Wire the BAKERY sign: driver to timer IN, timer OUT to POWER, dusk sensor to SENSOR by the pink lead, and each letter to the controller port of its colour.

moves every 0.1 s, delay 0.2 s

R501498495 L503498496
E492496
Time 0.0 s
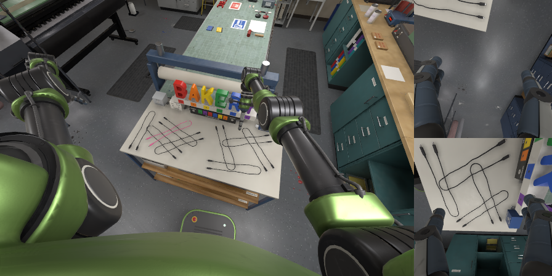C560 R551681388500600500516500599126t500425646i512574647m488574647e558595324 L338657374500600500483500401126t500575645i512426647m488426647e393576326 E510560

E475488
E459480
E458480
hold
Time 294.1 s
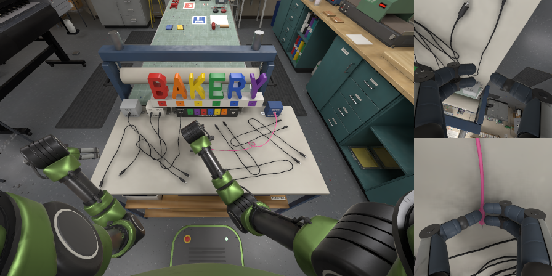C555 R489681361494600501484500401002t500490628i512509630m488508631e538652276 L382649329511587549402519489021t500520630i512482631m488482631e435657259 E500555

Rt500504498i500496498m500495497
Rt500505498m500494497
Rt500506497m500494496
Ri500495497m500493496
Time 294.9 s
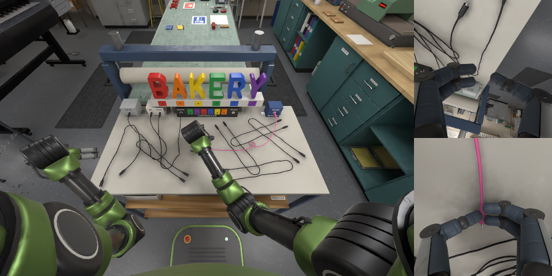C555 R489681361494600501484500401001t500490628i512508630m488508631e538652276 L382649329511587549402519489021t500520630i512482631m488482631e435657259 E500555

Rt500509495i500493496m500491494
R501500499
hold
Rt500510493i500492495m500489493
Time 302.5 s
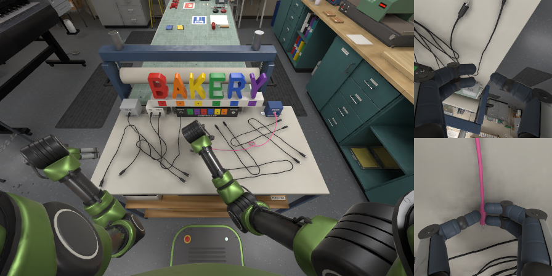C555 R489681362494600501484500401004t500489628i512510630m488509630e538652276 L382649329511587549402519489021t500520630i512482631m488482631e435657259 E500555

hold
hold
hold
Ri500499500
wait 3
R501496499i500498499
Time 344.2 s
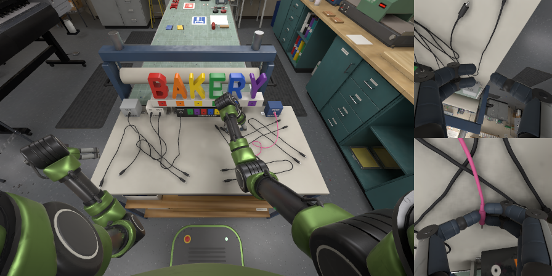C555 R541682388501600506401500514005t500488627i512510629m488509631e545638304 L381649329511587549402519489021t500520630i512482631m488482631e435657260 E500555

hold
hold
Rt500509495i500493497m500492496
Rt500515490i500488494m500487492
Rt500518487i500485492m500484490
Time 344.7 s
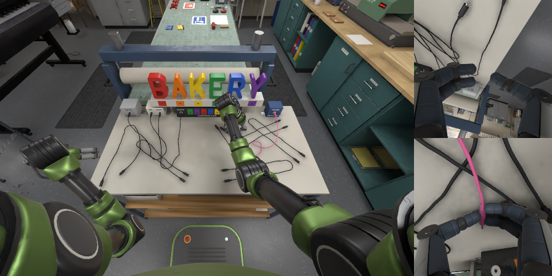C555 R541682388501600506401500514003t500489627i512510629m488509630e545638304 L381649329511587549402519489021t500520630i512482631m488482631e435657259 E500555

Rt500514490i500487493m500486491
Rt500511493i500489495m500488493
Rt500509495i500491496m500490494
Rt500507497i500493497m500492495
Rt500505499i500495499m500493497
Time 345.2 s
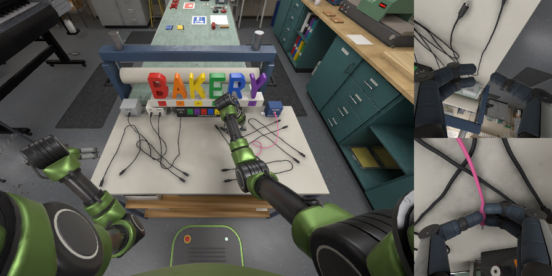C555 R541682388500600506401499514000t500491625i512509628m488508629e545638304 L381649329511587549402519489021t500520630i512482631m488482631e435657259 E500555

Rt500502500i500496499m500495498
Rt500500501i500498500m500497499
Rt500499502i500499501m500498499
R501503498
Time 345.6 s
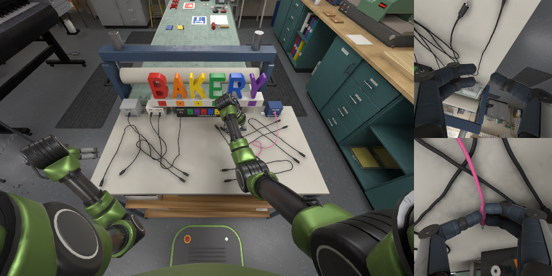C555 R541682388500600506401499514002t500490626i512509629m488509630e545638304 L381649329511587549402519489021t500520630i512482631m488482631e435657259 E500555

R501501498
R501499499
R501497499
R501497499
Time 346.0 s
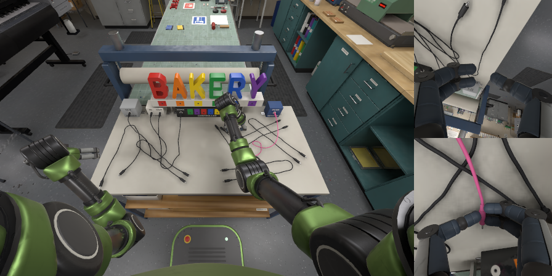C555 R541682388500600506401500514003t500489627i512510629m488509630e545638304 L381649329511587549402519489021t500520630i512482631m488482631e435657259 E500555

hold
Rt500502499
hold
Rt500503499i500498499m500497499
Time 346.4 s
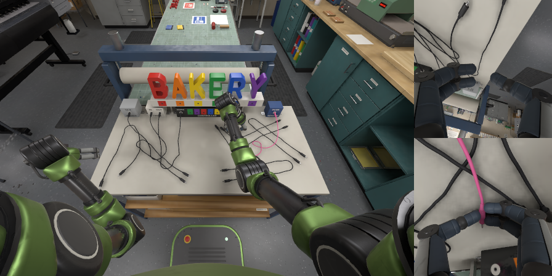C555 R541681387501600506401500514004t500488628i512510630m488508630e545638303 L381649329511587549402519489021t500520630i512482631m488482631e435657259 E500555

hold
Rt500504498i500497498
Rm500496498
R501499500t500504498
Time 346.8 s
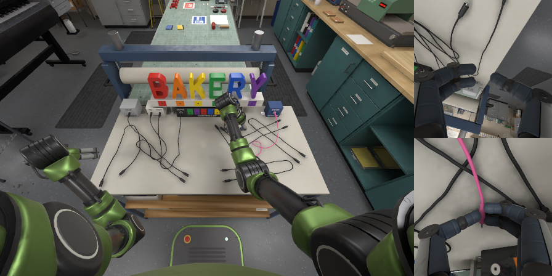C555 R541681387501600506401500514003t500489628i512509630m488508630e545638303 L381649329511587549402519489021t500520630i512482631m488482631e435657259 E500555

Ri500497499m500495498
Rt500504498i500496498
Rt500504498m500494497
Rt500505498i500495498
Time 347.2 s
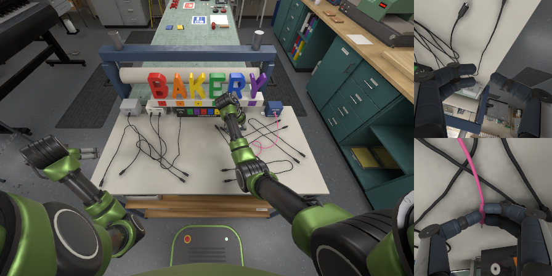C555 R541681387501600506401500514002t500490628i512509630m488508630e545638303 L381649329511587549402519489021t500520630i512482631m488482631e435657259 E500555

Rt500506497m500494496
Ri500494498m500493496
Rt500506497i500494497m500492495
Rt500507497
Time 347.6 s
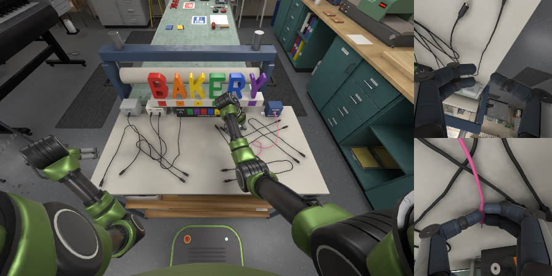C555 R541681388501600506401500514001t500490628i512509630m488508631e545638304 L381649329511587549402519489021t500520630i512482631m488482631e435657259 E500555

Rt500508496i500493496m500491494
hold
hold
Rt500509495i500492495m500489493
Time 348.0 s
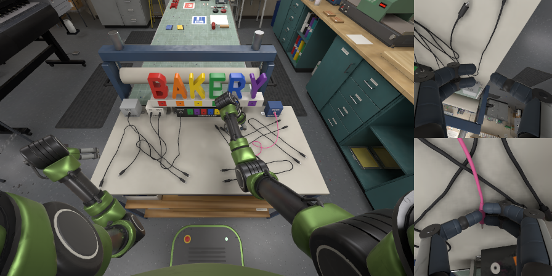C555 R541681388501600506401500514001t500491628i512509630m488508631e545638304 L381649329511587549402519489021t500520630i512482631m488482631e435657259 E500555

hold
hold
Rt500510494i500491494m500488492
hold
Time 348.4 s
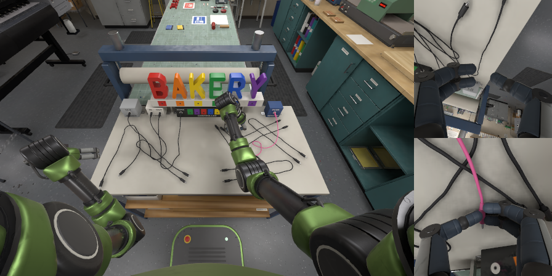C555 R541681388501600506401500514001t500491627i512509630m488508631e545638304 L381649329511587549402519489021t500520630i512482631m488482631e435657259 E500555

Ri500490494m500487491
hold
Rt500511493i500489493m500486490
hold
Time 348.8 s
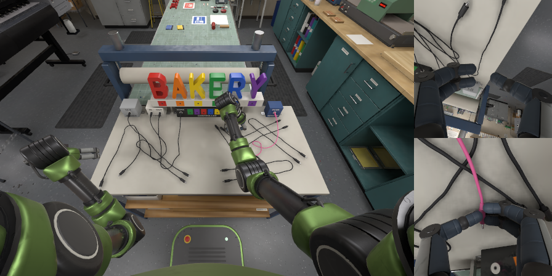C555 R541681388501600506401500514000t500491627i512509630m488508631e545638304 L381649329511587549402519489021t500520630i512482631m488482631e435657259 E500555

hold
Rt500512492i500488492m500485489
hold
hold
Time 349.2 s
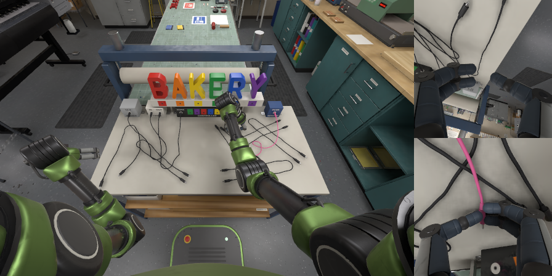C555 R541681388501600506401500514000t500491627i512509630m488508631e545638304 L381649329511587549402519489021t500520630i512482631m488482631e435657259 E500555

Rt500513492i500487492m500484488
hold
Rt500514491i500486491m500483487
hold
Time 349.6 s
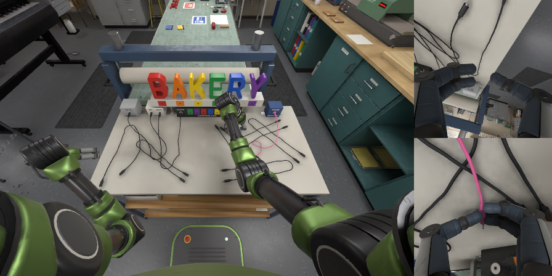C555 R541681388501600506401500514000t500491627i512508630m488508631e545638304 L381649329511587549402519489021t500520630i512482631m488482631e435657259 E500555

hold
Rt500515490i500485490m500482486
hold
Rt500516489i500484489m500481485
hold
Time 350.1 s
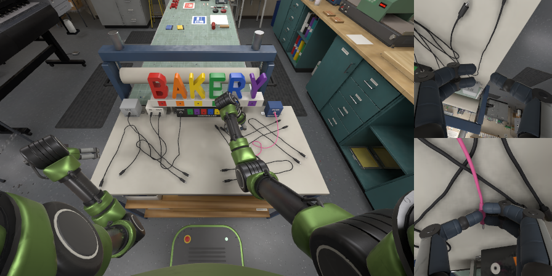C555 R541681388501600506401500514000t500491627i512508630m488508631e545638304 L381649329511587549402519489021t500520630i512482631m488482631e435657259 E500555

hold
Rt500517489i500483488m500480484
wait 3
R500497499
R500494499
R500489499501499500500
R501486499
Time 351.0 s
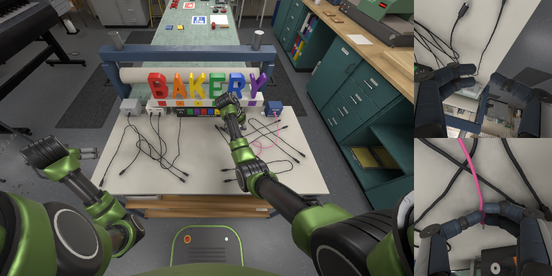C555 R541681388501600506401500514000t500491627i512508631m488508631e545638304 L381649329511587549402519489021t500520630i512482631m488482631e435657259 E500555

R501484499503496500500
R502482500504494501500i500483487m500479483
R503482508500490506500
R504483516495488510500
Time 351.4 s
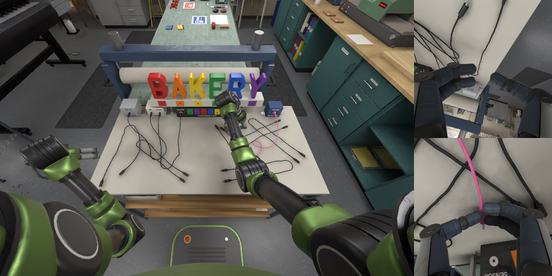C555 R541677387500600507401500513000t500491627i512508631m488508631e545638303 L381649329511587549402519489021t500520630i512482631m488482631e435657259 E500555

R505489523492488512500
R504496522493489510500
R503500516495493507500
R501500508498496504500
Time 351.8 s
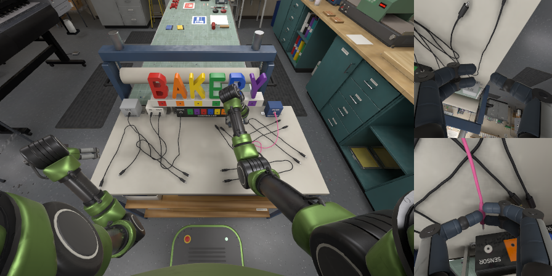C555 R541672392492600504400492501000t500491627i512508631m488508631e546635307 L381649329511587549402519489021t500520630i512482631m488482631e435657259 E500555

R501499502
hold
hold
Rt500516490m500479482
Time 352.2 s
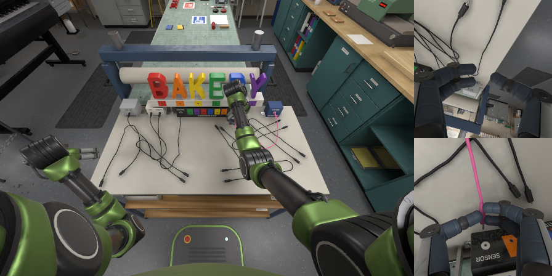C555 R542673395486599499401486496000t500491627i512508631m488508631e548631311 L381649329511587549402519489021t500520630i512482631m488482631e435657259 E500555

hold
hold
hold
hold
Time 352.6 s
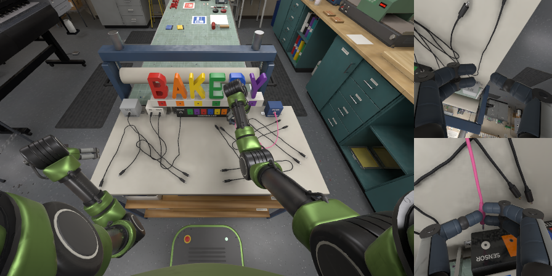C555 R542673395486599499401485496000t500491627i512508631m488508631e548631311 L381649329511587549402519489021t500520630i512482631m488482631e435657259 E500555

hold
hold
R500500507502500500500
R499500516504500500500
R499499522505500500500
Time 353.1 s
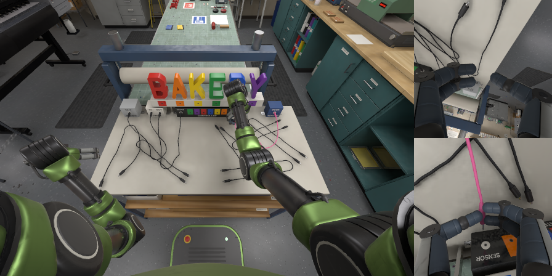C555 R542672395486599499401486496000t500491627i512508631m488508631e548631311 L381649329511587549402519489021t500520630i512482631m488482631e435657259 E500555

R499499523505500499500
R500499520504500499500
R500499516
R501499511
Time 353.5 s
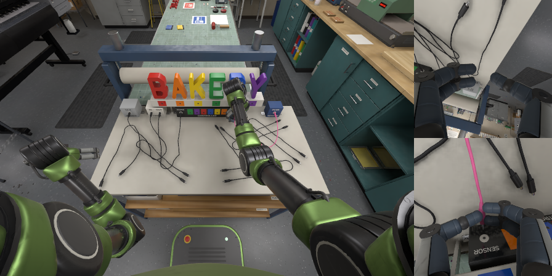C555 R541673401486599503401486495000t500491627i512508631m488508631e547628314 L381649329511587549402519489021t500520630i512482631m488482631e435657259 E500555

R501499509
R501499507
R501498508
R500497508
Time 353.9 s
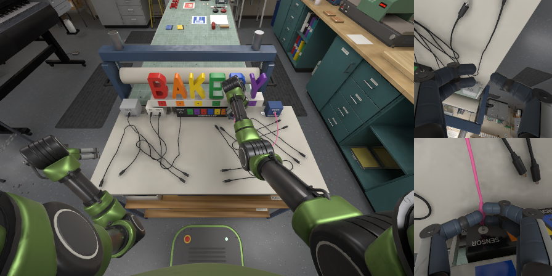C555 R541673406487599505401487495000t500491627i512508631m488508631e547624317 L381649329511587549402519489021t500520630i512482631m488482631e435657259 E500555

R501497508
R501496508t500516491i500483486m500479481
R501497508
R501497508
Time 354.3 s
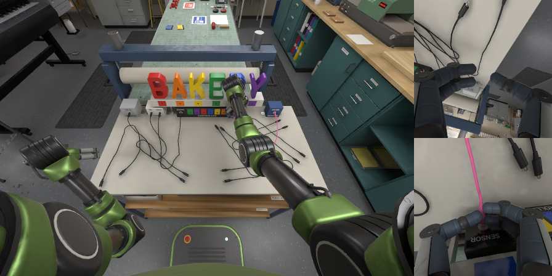C555 R541673408487599505401487495000t500491628i512508631m488508631e546621320 L381649329511587549402519489021t500520630i512482631m488482631e435657259 E500555

hold
hold
hold
R501498504
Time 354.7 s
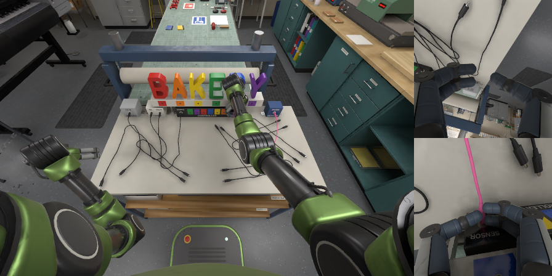C555 R541672410487599504401487495000t500491628i512508630m488508631e546619322 L381649329511587549402519489021t500520630i512482631m488482631e435657260 E500555

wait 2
R501499501
R501500499t500512493i500487490m500483487
R501500498t500504498i500495497m500494496
Rt500499500i500501500m500501500
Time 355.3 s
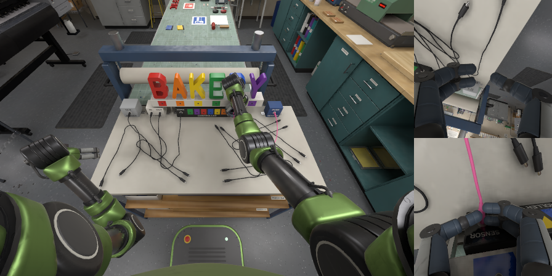C555 R541672410487599505401487495000t500491628i512508630m488508631e546619322 L381649330511587549402519489021t500520630i512482631m488482631e435657260 E500555

Rt500498500i500502500m500502500
Rt500496500i500504500m500504500
Rt500495501i500505500m500505500
Rt500492501i500507500m500507499
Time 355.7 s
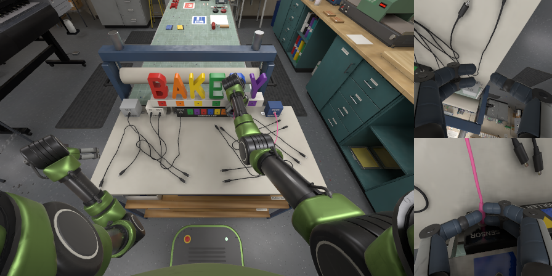C555 R541672410487599505401487495002t500490628i512509630m488509631e546620321 L381649329511587549402519489021t500520630i512482631m488482631e435657259 E500555

Rt500495501
hold
Rt500500501
hold
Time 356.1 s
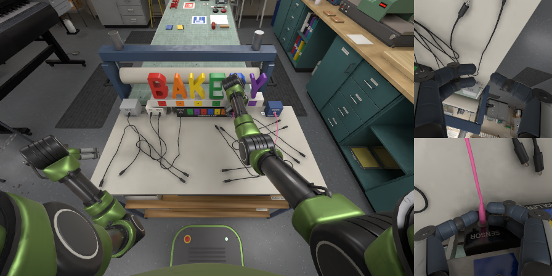C555 R541672409487599505401487495015t500483629i512515630m488515630e546620320 L381649329511587549402519489021t500520630i512482631m488482631e435657259 E500555

hold
R501502498501502501500
R501504497501503501500
R501504497501503501500
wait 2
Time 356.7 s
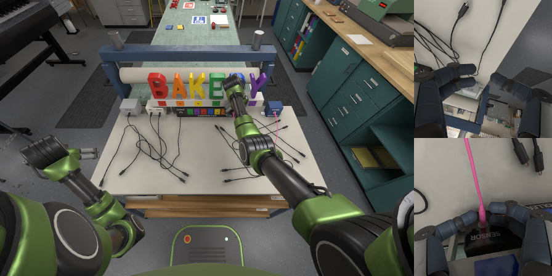C555 R541673409486599506401486496017t500483630i512516630m488517630e547621320 L381649329511587549402519489021t500520630i512482631m488482631e435657259 E500555

hold
Rt500504500i500496500m500496500
Rt500505500i500495500m500495500
Rt500505500i500495500
Rt500505500i500495500m500495500
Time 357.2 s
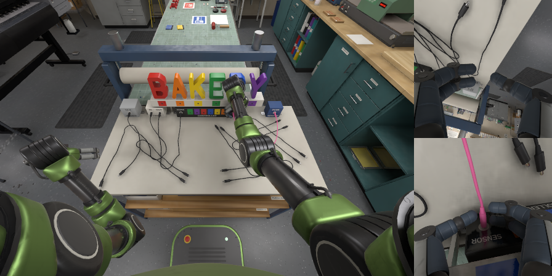C555 R541674409486599507401486497017t500483630i512516630m488517630e547621319 L381649329511587549402519489021t500520630i512482631m488482631e435657259 E500555

Rt500500499i500495500m500495500
Rt500499500i500495500m500500501
Rt500505497i500498498m500498498
Rt500513492i500494495m500493495
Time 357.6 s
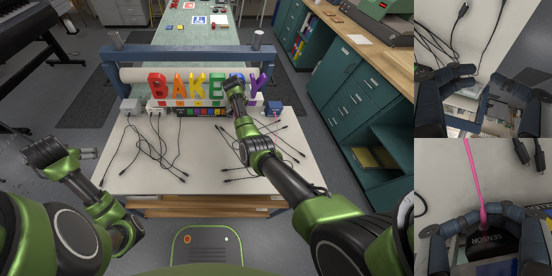C555 R541674409486599507401486497006t500488630i512510631m488511631e547621320 L381649329511587549402519489021t500520630i512482631m488482631e435657259 E500555

Rt500519487i500489492m500488492
Rt500518487i500487492m500487492
hold
hold
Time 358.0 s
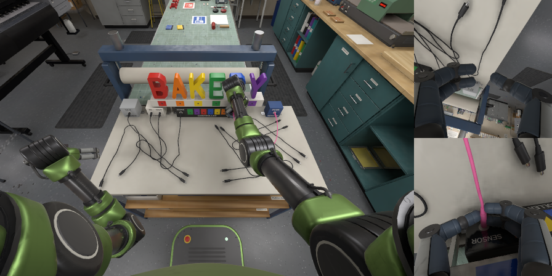C555 R541674409486599506401486497003t500490628i512509630m488511630e547621319 L381649329511587549402519489021t500520630i512482631m488482631e435657259 E500555

hold
R500499500
R500498502
R500498503
R500498505
R500497505
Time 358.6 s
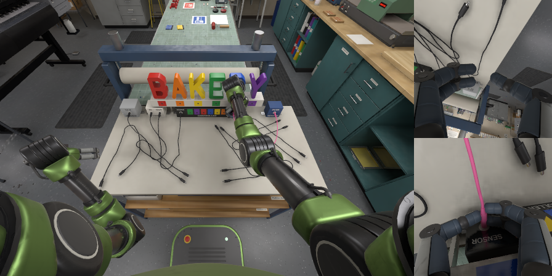C555 R541674409486599506401486497003t500490628i512509630m488511630e547621320 L381649329511587549402519489021t500520630i512482631m488482631e435657259 E500555

R501497506
hold
hold
hold
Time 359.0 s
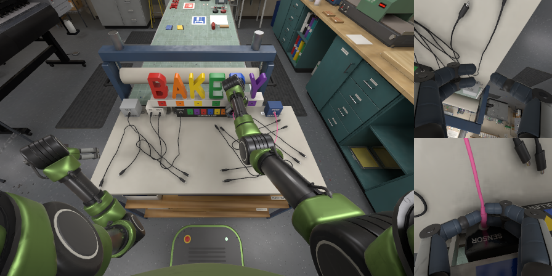C555 R541674410486599506401486497003t500490628i512509630m488511630e546620321 L381649329511587549402519489021t500520630i512482631m488482631e434657259 E500555

R500498501
R500499499i500488493m500487493
R500499498t500511492i500492495m500491495
Rt500500498i500500499m500500499
Rt500493501i500506501m500505501
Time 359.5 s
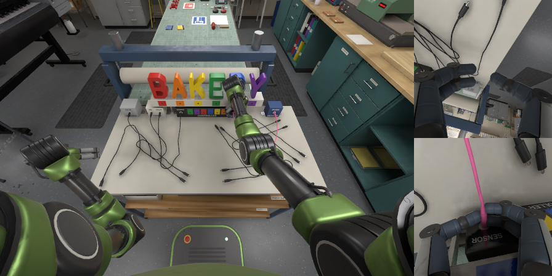C555 R541674410486599507401486497003t500490628i512509630m488511630e546620321 L381649329511587549402519489021t500520630i512482631m488482631e434657259 E500555

Rt500492502i500507501m500506501
Rt500493502i500507501m500506501
Rt500496501i500503500m500503500
Rt500499500i500501500m500501500
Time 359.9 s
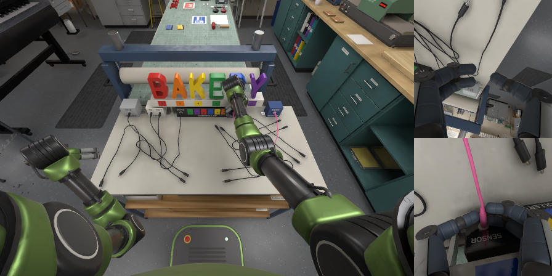C555 R541674410486599507401486497012t500485628i512514630m488514630e547621320 L381649329511587549402519489021t500520630i512482631m488482631e435657259 E500555

Rt500501500
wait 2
R502490495
R505481490501501500500
R516474478503502500500
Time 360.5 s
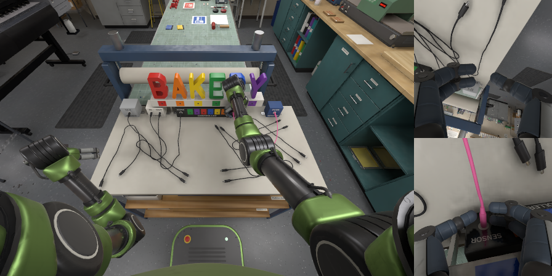C555 R541674409486599507401486497017t500482629i512517630m488517630e547621320 L381649329511587549402519489021t500520630i512482631m488482631e435657259 E500555

R528473466505503501500
R542476455506503501500
R551478449507503501500
R556481446507504500500
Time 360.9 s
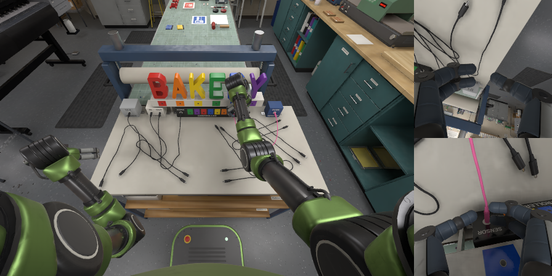C555 R545668405486599509401486499017t500483629i512517630m488517630e549627315 L381649329511587549402519489021t500520630i512482631m488482631e435657259 E500555

R558483446508504500500
R559485446508504500500
R560486447507504500500
R560487447507504500500
